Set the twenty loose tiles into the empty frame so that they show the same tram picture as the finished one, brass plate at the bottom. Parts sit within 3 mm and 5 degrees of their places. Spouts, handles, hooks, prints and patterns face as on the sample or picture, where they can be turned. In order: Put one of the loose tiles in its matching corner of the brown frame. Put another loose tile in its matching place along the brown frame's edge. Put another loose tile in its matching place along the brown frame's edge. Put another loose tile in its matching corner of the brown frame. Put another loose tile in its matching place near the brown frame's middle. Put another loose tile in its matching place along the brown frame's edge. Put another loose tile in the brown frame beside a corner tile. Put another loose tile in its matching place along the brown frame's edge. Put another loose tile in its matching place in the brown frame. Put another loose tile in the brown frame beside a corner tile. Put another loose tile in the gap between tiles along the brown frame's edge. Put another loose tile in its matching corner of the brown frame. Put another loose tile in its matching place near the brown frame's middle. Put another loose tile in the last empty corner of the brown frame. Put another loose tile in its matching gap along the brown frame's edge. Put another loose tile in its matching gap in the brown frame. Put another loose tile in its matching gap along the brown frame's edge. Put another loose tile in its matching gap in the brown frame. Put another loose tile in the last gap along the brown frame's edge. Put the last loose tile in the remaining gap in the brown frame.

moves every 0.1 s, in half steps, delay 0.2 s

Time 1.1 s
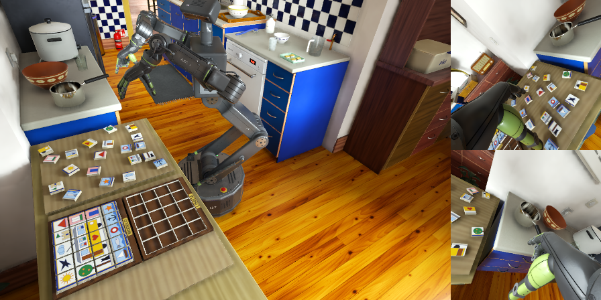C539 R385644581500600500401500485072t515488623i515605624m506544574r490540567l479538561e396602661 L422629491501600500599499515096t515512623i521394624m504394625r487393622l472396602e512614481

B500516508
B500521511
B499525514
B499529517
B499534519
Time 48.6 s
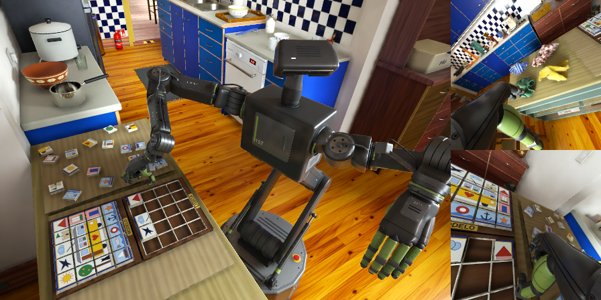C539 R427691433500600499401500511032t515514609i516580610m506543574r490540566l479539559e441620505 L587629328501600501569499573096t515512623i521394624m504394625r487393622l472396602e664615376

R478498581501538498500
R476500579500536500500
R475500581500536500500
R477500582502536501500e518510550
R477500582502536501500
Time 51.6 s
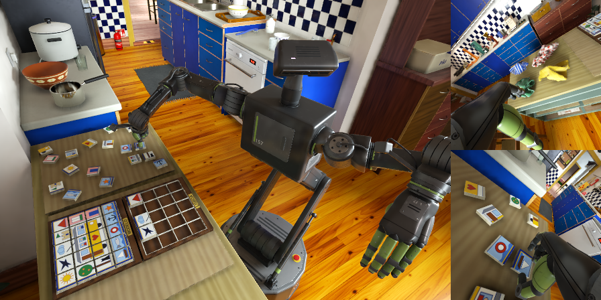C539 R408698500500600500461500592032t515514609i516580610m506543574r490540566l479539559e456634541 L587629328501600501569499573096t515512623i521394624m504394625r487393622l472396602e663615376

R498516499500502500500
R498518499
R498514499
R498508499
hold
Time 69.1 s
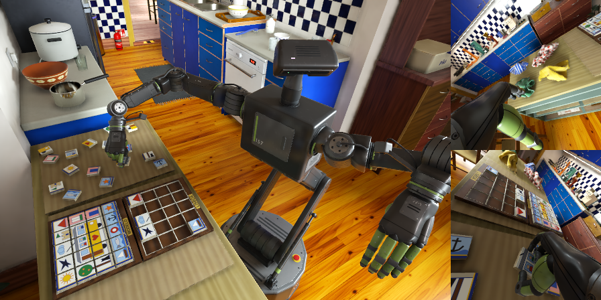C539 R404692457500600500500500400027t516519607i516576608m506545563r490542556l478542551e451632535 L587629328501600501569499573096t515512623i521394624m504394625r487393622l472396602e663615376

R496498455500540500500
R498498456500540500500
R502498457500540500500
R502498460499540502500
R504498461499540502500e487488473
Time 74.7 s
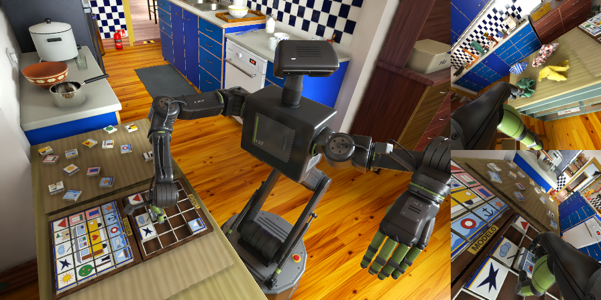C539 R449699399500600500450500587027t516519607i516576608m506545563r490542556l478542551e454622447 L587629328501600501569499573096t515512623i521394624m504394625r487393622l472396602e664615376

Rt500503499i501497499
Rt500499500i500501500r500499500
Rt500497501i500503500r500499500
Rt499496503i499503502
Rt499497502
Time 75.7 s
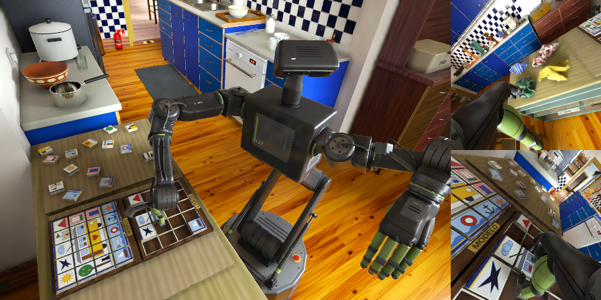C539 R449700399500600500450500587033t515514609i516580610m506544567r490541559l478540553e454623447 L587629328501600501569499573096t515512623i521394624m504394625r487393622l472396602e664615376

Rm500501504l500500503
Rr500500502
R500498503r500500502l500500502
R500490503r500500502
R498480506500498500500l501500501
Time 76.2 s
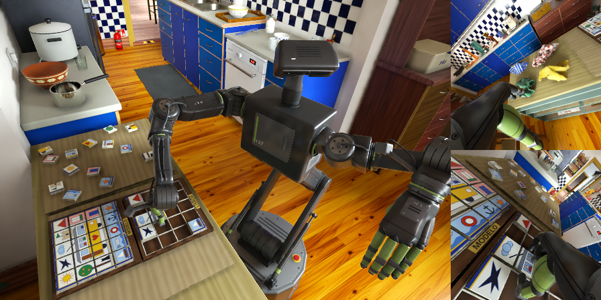C539 R449700399500600500450500587033t515514609i516580610m506544574r490540564l478539558e454623447 L587629328501600501569499573096t515512623i521394624m504394625r487393622l472396602e664615376

R489470522500492500500
R478464541500484500500
R463470564500474500500
R453478580500468500500e463464587
R450488588500466500500e466468597
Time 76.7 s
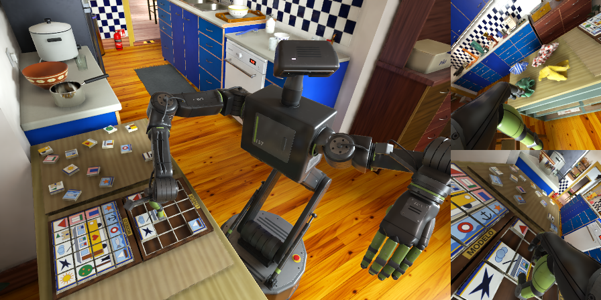C539 R446694405500600500443500582033t515514609i516580610m506544574r490540566l479539559e450617456 L587629328501600501569499573096t515512623i521394624m504394625r487393622l472396602e664614376

R450492588500464500500e470478602
R450498588500464500500e475488608
R451498586500464500500e480496615
R451500586500464500500e484516623
R450500588500464500500e490538634
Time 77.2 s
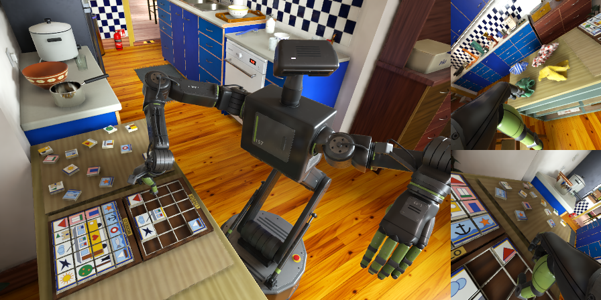C539 R433692428500600500420500559033t515514609i516580610m506544574r490540566l479539559e442612485 L587629328500600501569499573096t515512623i521394624m504394625r487393622l472396602e664615376

R450502588500464500500e501556640
R450500588500464500500e517554639
R450500588500464500500e532554635
R450500588500464500500e545554630
R449500589500464500500
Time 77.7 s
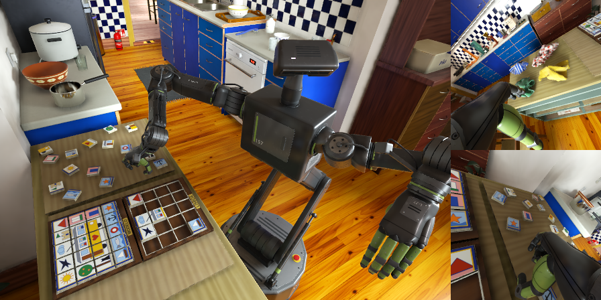C539 R420692451501600500404501529033t515514609i516580610m506544574r490540566l479539559e445624522 L587629328501600501569499573096t515512623i521394624m504394625r487393622l472396602e664615376

R449500586500464500500
R450502585499464502500
R450506585499464502500
R450510585500464500500
R451514583502464501500e556534549
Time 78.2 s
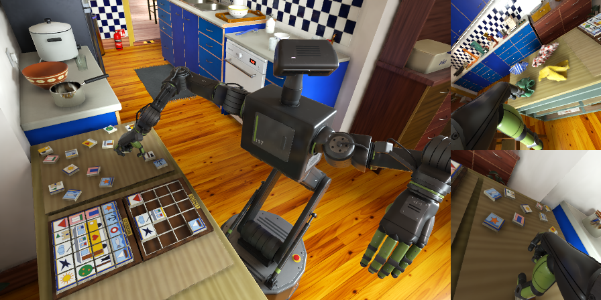C539 R406692474500600499400500496033t515514609i516580610m506544574r490540566l479539559e462637548 L587629328500600501569499573096t515512623i521394624m504394625r487393622l472396602e664615376

R458520571502468501500e542528534
R467522555500476500500
R479520535500484500500
R491518516
R496510505
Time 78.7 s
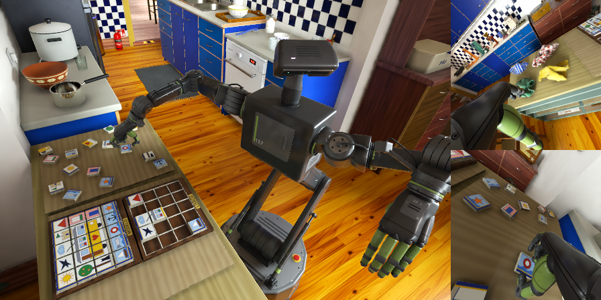C539 R396697493501600500405500470033t515514609i516580610m506544574r490540566l479539559e472642556 L587628329500600501569499573096t515512623i521394624m504394625r487393622l472396602e664615376

hold
hold
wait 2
R500500497
R499500494
R500500493500498500500
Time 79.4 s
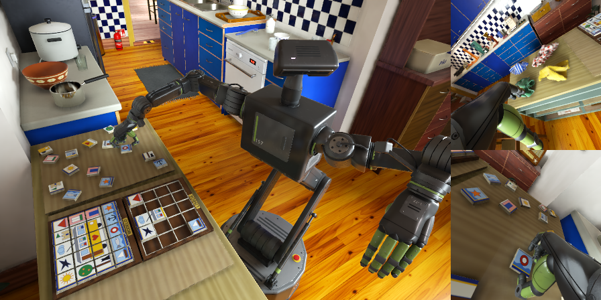C539 R395699494500600500405500468033t515514609i516580610m506544574r490540566l479539559e472642556 L587628329501600501569499573096t515512623i521394624m504394625r487393622l472396602e663615376

hold
hold
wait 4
R497506500500502500500
R497514500500504500500
R498518499
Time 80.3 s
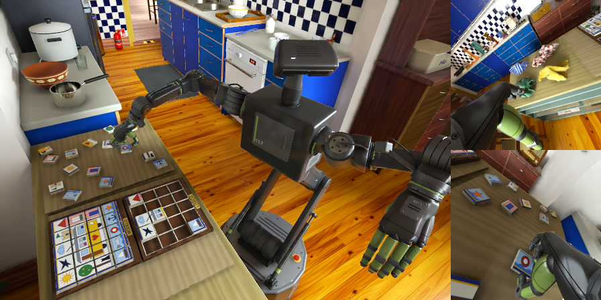C539 R395699493500600500405500468033t515514609i516580610m506544574r490540566l479539559e471642556 L587628329501600501569499573096t515512623i521394624m504394625r487393622l472396602e664615376

R498514499
R498508499
hold
hold
Rt501505498i501495498
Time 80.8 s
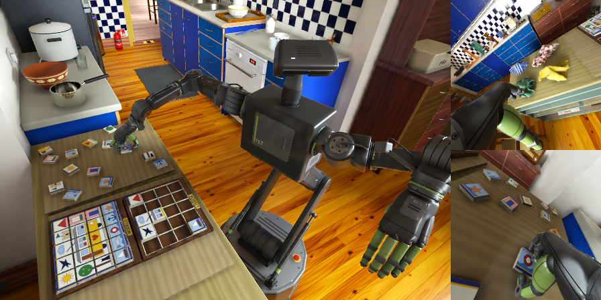C539 R395702493500600500405500469033t515514609i516580610m506544574r490540566l479539559e471641555 L587628329501600501569499573096t515512623i521394624m504394625r487393622l472396602e664615376

hold
hold
Rt500501500i499500500
Rt500505500i500496499m500500498r500500498l500500498
Rt500509499i501491498m500500497r500500497
Rt501510498i502490497m500500497l501500497
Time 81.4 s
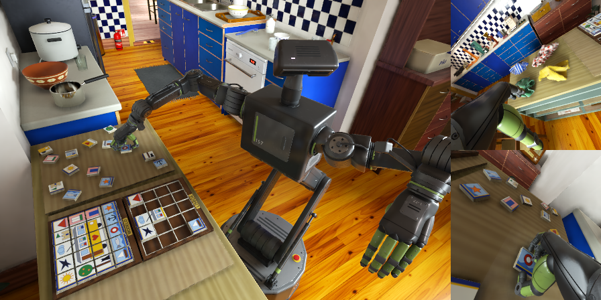C539 R395702493500600500405500469028t516517607i516577609m506544574r490540566l479539559e471641555 L587628329501600501569499573096t515512623i521394624m504394625r487393622l472396602e664615376

Rt501512496i502487495m500500497r500500497
Rm500500497r500500497l501500498
Rm500500497r500500497l500500498
Rt501512497i502488496m500500497r500500497l500500498
R501498498m500500497l500500498
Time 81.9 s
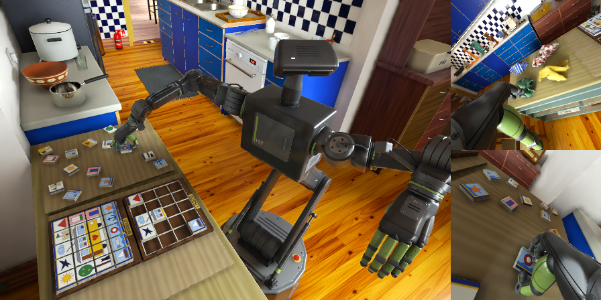C539 R395702493500600500405500469026t516519607i516576608m506544569r490540561l479539556e471641555 L587628329501600501569499573096t515512623i521394624m504394625r487393622l472396602e664615376

R501490498m500500497r500501497l500501498
R501478496
R507466483m500501497l500501498
R519458464500498500500r499501499
R534458441500496500500
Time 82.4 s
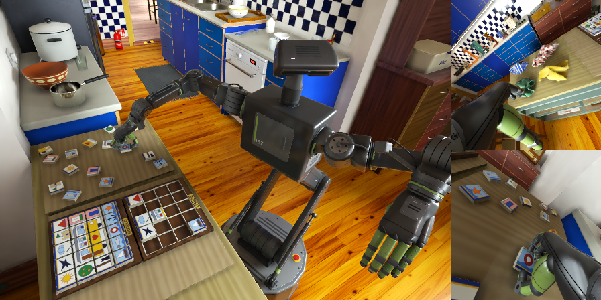C539 R395699493500600500405500469026t516519607i516576608m506544565r491541557l479540552e471641556 L587628329501600501569499573096t515512623i521394624m504394625r487393622l472396602e663615376

R547466423500496500500
R554480413502496501500r500501499l500501499
R558490411501494498500
R561496414501494498500
R562498416500494500500
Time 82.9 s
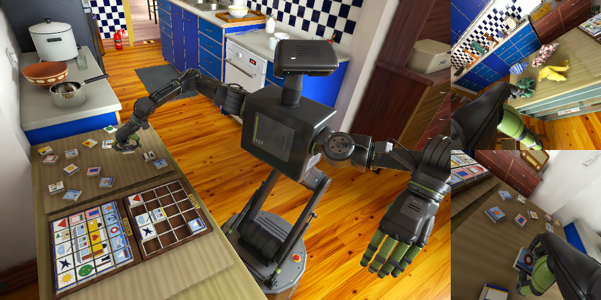C539 R406691475499600500406499466027t516519607i516576608m506545563r490542556l478541551e465638551 L587628329501600501569499573096t515512623i521394624m504394625r487393622l472396602e664615376

R565498419500494500500
R567498420500494500500
R568498421500494500500e455470437 Le500500500
R571498423498494499500e456464428
R572496426498494499500e458466422
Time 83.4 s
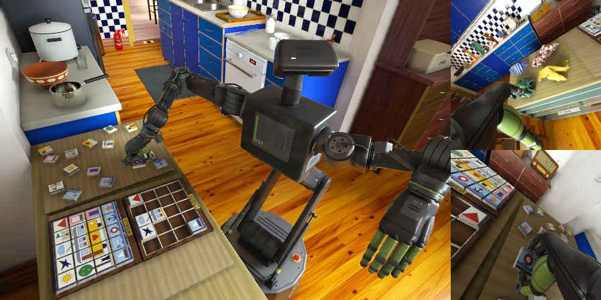C539 R424691453500600500408500460027t516519607i516576608m506545563r490542556l478542551e453632537 L587628328501600501569499573096t515512623i521394624m504394625r487393622l472396602e664615376

R575500429501494498500e459472410
R577500430501494498500e464474401
R580500432500494500500e470476396
R581498433e476478388
R582500436500496500500e483482385
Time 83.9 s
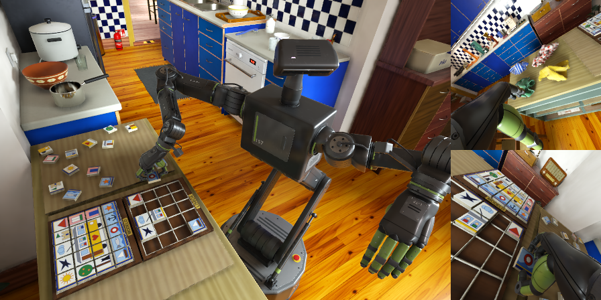C539 R444691433500600500410500456027t516519607i516576608m506545563r490542556l478542551e442624513 L587629328501600501569499573096t515512623i521394624m504394625r487393622l472396602e663615376

R582506439500494500500e491488384
R583508442500494500500e501494381
R573512452498494499500e508502399
R556514464
R535514479500498500500
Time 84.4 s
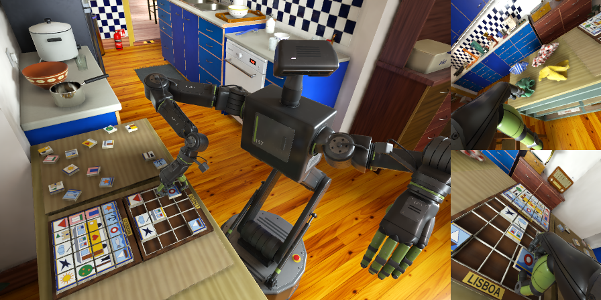C539 R466693416500600500413500451027t516519607i516576608m506545563r490542556l478542551e440621483 L587629328501600501569499573096t515512623i521394624m504394625r487393622l472396602e664615376

R520512490
R507506498
hold
Rt500512496r500501500
hold
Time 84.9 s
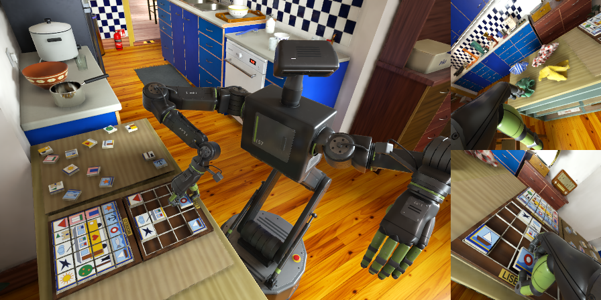C539 R473696412500600500413500450027t516519607i516576608m506545563r490542556l478542551e442623475 L587629328501600501569499573096t515512623i521394624m504394625r487393622l472396602e663615376

hold
hold
R499498504
hold
R498498503
hold
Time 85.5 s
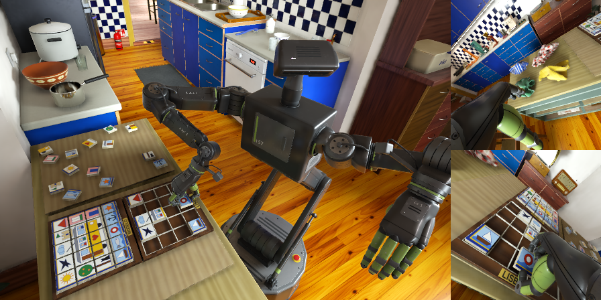C539 R473696412500600500413500450026t516519607i516576608m506545563r490543556l478542551e442623475 L587629328501600501569499573096t515512623i521394624m504394625r487393622l472396602e663615376

hold
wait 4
R502506501
R503512500500498500500
R502514501
R499512502
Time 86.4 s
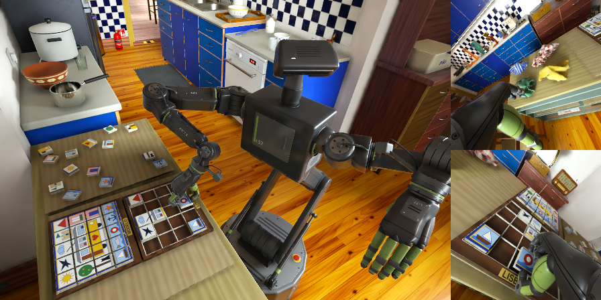C539 R473697412500600500414500450026t516519607i516576608m506545563r490543556l478542551e441624475 L587629328501600501569499573096t515512623i521394624m504394625r487393622l472396602e663615376

R499512502
R499512502t499509497i501491497
Rt500503499i501497499
Rt500499500i500501500
Rt500496502i500503501
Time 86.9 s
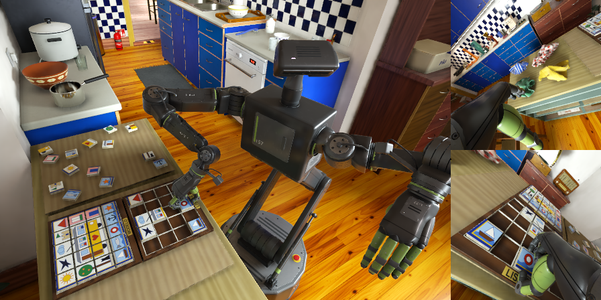C539 R473701412500600500414500449027t516519607i516577608m506545563r490543556l478542551e441626474 L587629328501600501569499573096t515512623i521394624m504394625r487393622l472396602e663615376

Ri499503502
hold
hold
Rt500498501
hold
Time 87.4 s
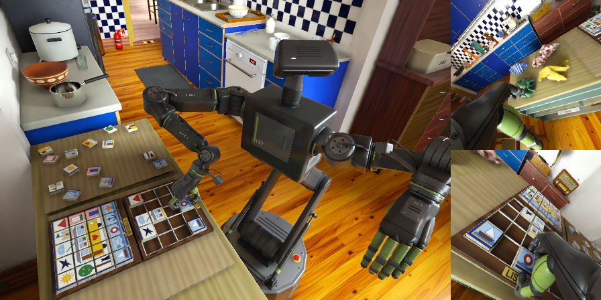C539 R473700412500600500414500449032t516516608i515580610m506545563r490543556l478542551e441626474 L587629328501600501569499573096t515512623i521394624m504394625r487393622l472396602e663615376

Rt500498502
R499498502
Rt500498502
hold
hold
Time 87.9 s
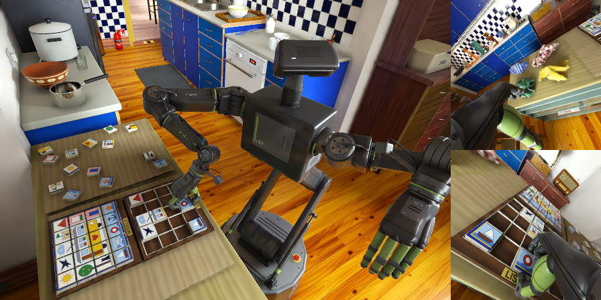C539 R473700412500600500414500449033t516515610i515580610m506545563r490543556l478542551e441626474 L587629328501600501569499573096t515512623i521394624m504394625r487393622l472396602e663615376

Rt500498500
hold
hold
hold
hold
hold
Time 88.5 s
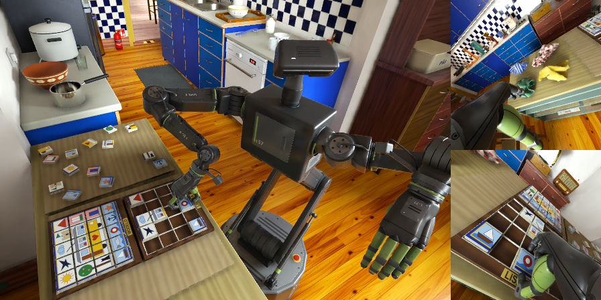C539 R473700412500600500414500449034t516514609i515580610m506545563r490543556l478542551e441626474 L587629328501600501569499573096t515512623i521394624m504394625r487393622l472396602e663615376

hold
Rt499500500
R499498502t499500500
R499490502t500501500
R495478504
R474468511m500499505r500500503l500499501e495474534
R452466522m500499506r500499504l500498505
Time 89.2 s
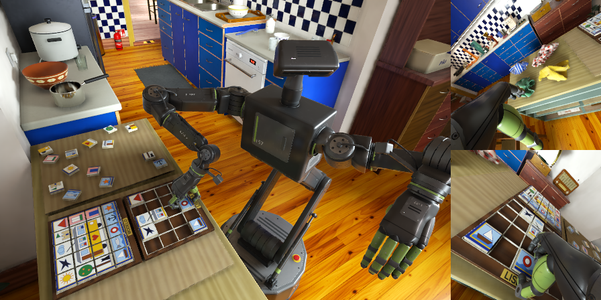C539 R473698412500600500414500449033t515514609i515580610m506545563r490543556l478542551e441625475 L587629328501600501569499573096t515512623i521394624m504394625r487393622l472396602e663615376

R429470532m500500506r500496505l500498504
R414478546t500500499m500500506r500498505l501499506
R408486554m500500505r500500504e502502618
R412494559i500499500r500501503l501500504e510508614
R418498564498502499500m500500502r500500502l500500502e517516615
